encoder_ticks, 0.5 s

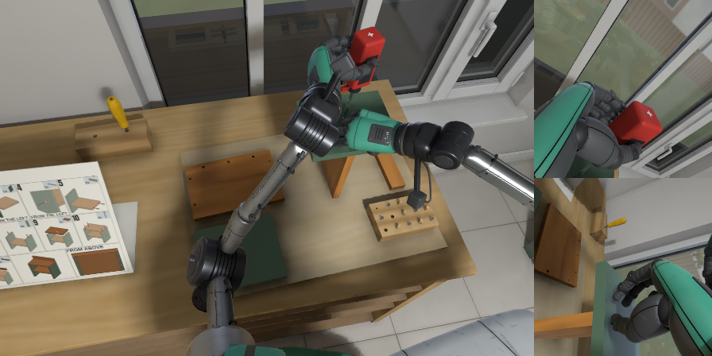R joints 89 34 -74 99 80 -43 -29, 554 59 248, 54 20 -82, 2 97 26, 16, tips 14 31 124, 24 62 125, 6 62 125, -10 40 66, -21 39 59. L joints 58 18 -23 111 16 -74 103, 616 70 423, 62 -75 -24, -78 -63 -4, 38, tips 19 -20 125, 22 -72 126, 4 -73 125, -14 -74 122, -27 -69 109. Torso joints 276. Base. Camera 82 187 880, 50 4 -87, 10 -99 1
3063,2430,1200,3172,2963,1558,1715,16,14,31,124,24,62,125,6,62,125,-10,40,66,-21,39,59,2713,2251,1784,3310,2230,1208,3216,38,19,-20,125,22,-72,126,4,-73,125,-14,-74,122,-27,-69,109,276,0,0,2048

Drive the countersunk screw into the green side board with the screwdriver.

3056,2427,1197,3165,2966,1560,1711,24,23,23,126,24,62,125,6,62,126,-10,40,66,-21,39,59,2709,2250,1782,3307,2229,1212,3216,23,19,-44,119,21,-59,123,4,-68,124,-13,-72,122,-27,-69,109,276,0,0,2048
